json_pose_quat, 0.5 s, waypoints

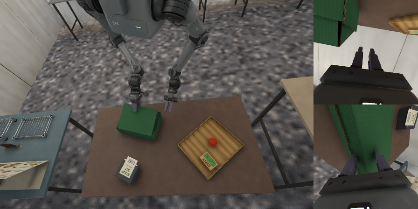R 270 1 149, 52 11 -85, 84 15 53, 55. L 211 231 170, 95 15 -27, -16 99 -3, 21. Base. Camera 656 518 1107, -41 -34 -84, -44 89 -14
{"right": {"position": [0.270, 0.001, 0.149], "rotation": [0.170, 0.615, 0.739, 0.215], "gripper": 0.055}, "left": {"position": [0.211, 0.231, 0.170], "rotation": [0.604, -0.074, 0.793, 0.037], "gripper": 0.021}, "base": [0.000, 0.000, 0.000]}

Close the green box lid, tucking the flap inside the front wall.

{"right": {"position": [0.253, -0.002, 0.117], "rotation": [0.142, 0.622, 0.747, 0.185], "gripper": 0.072}, "left": {"position": [0.211, 0.231, 0.169]}}
